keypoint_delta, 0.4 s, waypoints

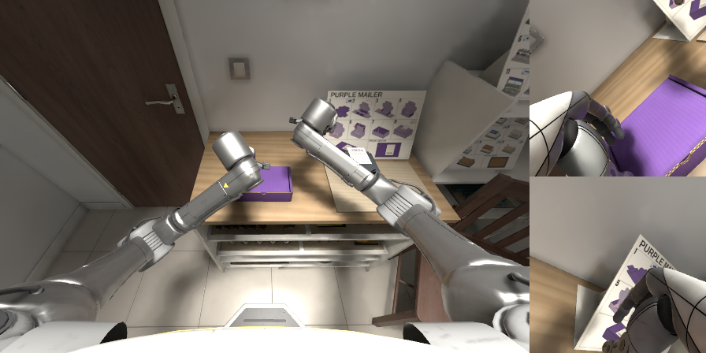R 232 479 610, 22 97 12, 43 -21 88, 14, tips 15 29 135, 17 72 136, 7 47 80, -11 44 72. L -61 518 446, -7 100 -1, -14 -2 -99, 43, tips 14 -21 134, 25 -80 135, 7 -80 135, -11 -82 131. Base. Head 0 50. Camera 1472, 0 77 64, 100 0 0

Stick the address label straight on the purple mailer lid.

R520506500512497523521492504t500501500i500498500m500501500r500500500 L496498503503501506492499498t500499500i500502500m500500500r500501500 B500500500 E501500
